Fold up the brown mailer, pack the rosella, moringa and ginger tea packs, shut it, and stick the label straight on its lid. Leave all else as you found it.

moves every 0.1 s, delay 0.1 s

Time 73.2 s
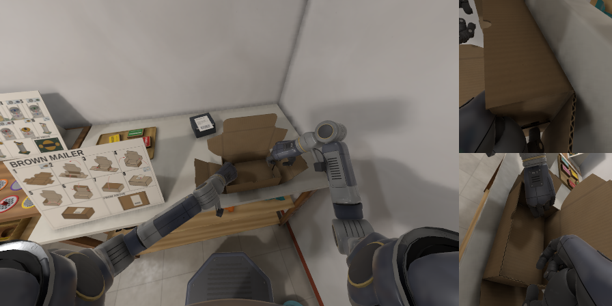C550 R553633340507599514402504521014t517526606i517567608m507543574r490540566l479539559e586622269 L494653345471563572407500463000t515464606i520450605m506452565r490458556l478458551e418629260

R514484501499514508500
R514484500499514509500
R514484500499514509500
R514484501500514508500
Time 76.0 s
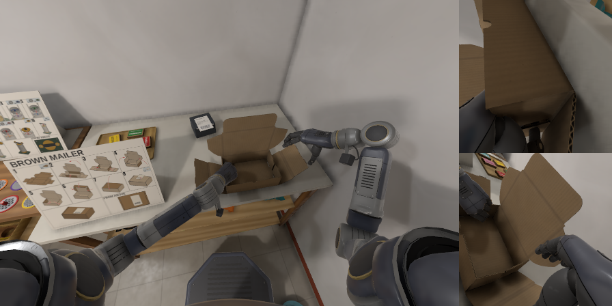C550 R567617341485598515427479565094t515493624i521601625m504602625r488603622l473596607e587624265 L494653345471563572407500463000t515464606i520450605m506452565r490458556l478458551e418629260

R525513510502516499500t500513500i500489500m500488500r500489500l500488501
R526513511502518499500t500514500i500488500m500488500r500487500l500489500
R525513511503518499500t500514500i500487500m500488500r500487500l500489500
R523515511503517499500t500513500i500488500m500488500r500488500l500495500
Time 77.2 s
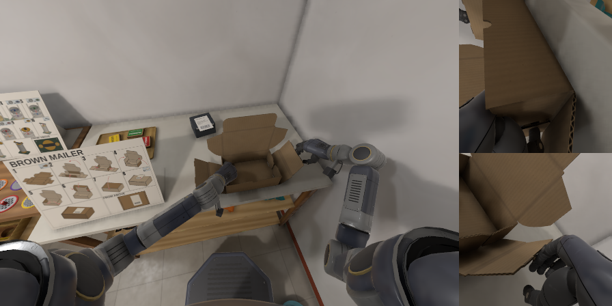C550 R579634348496597525444477579023t515530623i521565624m504570625r488570622l472572609e578631255 L493653345471563572407500463000t515464606i520450605m506452565r490458556l478458551e418629260

R479488499501482496500i501505501
R481491499501483496500i500506501
R481493499500483495500i500504501
R480493500500483495500i500502500
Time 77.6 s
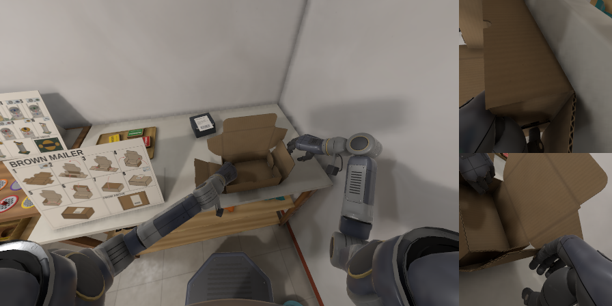C550 R570629348495597526423480561029t515526624i521570626m504569625r488570622l472572609e582628260 L494653345471563572407500463000t515464606i520450605m506452565r490458556l478458551e418629260

R481494500501483496500
R481496498501482496500
R480498498501482496500i499500500
R481499498501483496500i500499500
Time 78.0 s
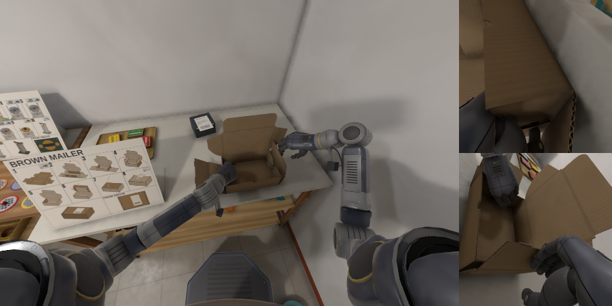C550 R561626347496597525407487535030t515525624i521571625m504570625r488570622l472572609e586624266 L494653345471563572407500463000t515464606i520450605m506452565r490458556l478458551e418629260

R481502497501483496500
R482505497501483495500
R484509497500483495500
R486513497500483496500e502494507
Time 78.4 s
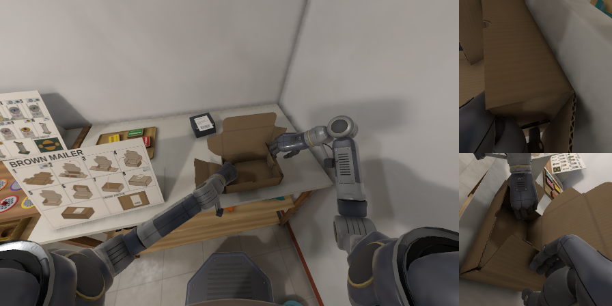C550 R553628346496597526401493510028t515525624i520567625m504570625r488570622l472572609e586621271 L494653345471563572407500463000t515464606i520450605m506452565r490458556l478458551e418629260

R489519497501485496500i501505501e501498503
R493524497501488497500
R496527498500492498500i501505501 L498509502
R498528499499495498500i501504501
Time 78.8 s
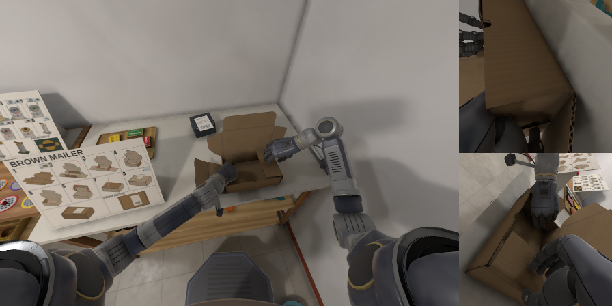C550 R549634345495596526400497491029t515525624i521568625m504570625r488570622l472572609e587620273 L494653345471563572407500463000t515464606i520450605m506452565r490458556l478458551e418629260

R500527499i501504501
R500526500
R501524501i501500500
R502521501i500499500m500499500
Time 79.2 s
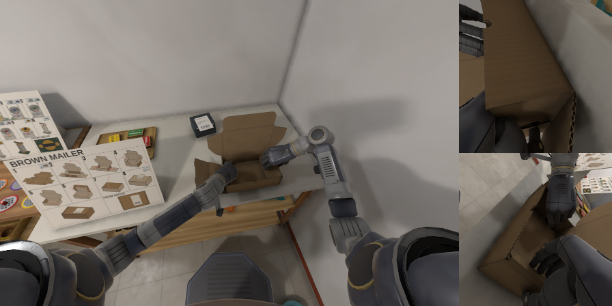C550 R548645345495597525401499486034t515523624i522573626m504570625r488570622l472572609e585622271 L494653345471563572407500463000t515464605i520450605m506452565r490458556l478458551e418629260

R501513501t500502500i500498499
Rt500503500i499496499r500494500l500495500
Rt501507499i499494499m500497499
R501501500t501512498i499493499m500496499r500496500
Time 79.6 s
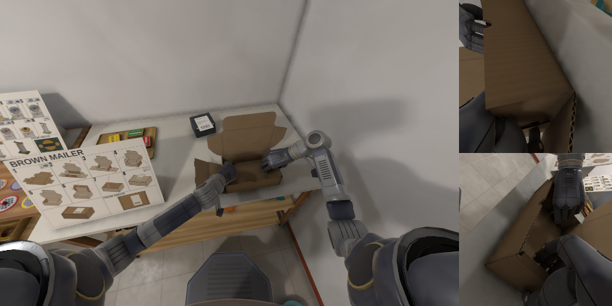C550 R549650345495597525401499486032t515524624i521571625m504570625r488567622l472569609e583624269 L494653345471563572407500463000t515464605i520450605m506452565r490458556l478458551e419629260

Rt501511498m500497499
Rt502516496i500492498m500496499r500497499
Rt503529489i500486496m500493498r500496499
R500500501t505539481i499481493m500490496r500495498
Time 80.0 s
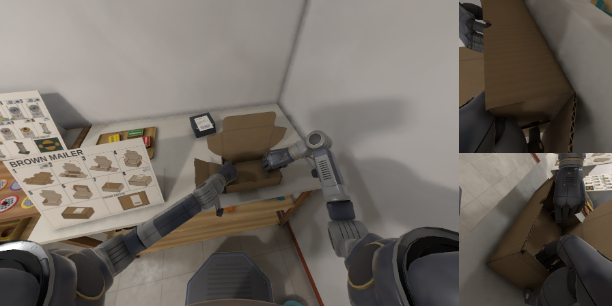C550 R549651345496597525401499486022t515528624i521566625m504566624r488564621l472567609e583624269 L494653345471563572407500463000t515464605i520450605m506452565r490458556l478458551e418629260

R499500500m500493497r500497499
R497500499t505536482i499484494m500492498r500497499l500496500
R496499499t506533483i500484494l500495500
R496499499i500484494m501492497r501496499
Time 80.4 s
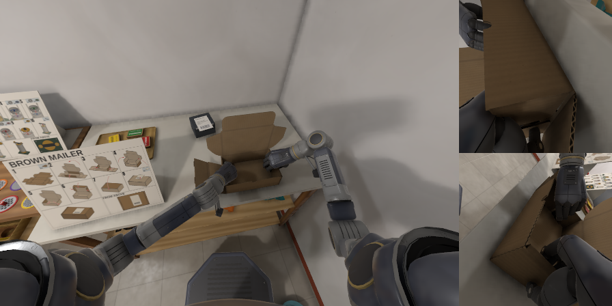C550 R550651345496597525401500487009t514536621i520560623m504561623r487561620l472566609e583624269 L493653345471563572407500463000t515464605i520450605m506452565r490458556l478458551e418628260

R497499499499500500500t506533483
R498500499
Rr500496499
R498499499
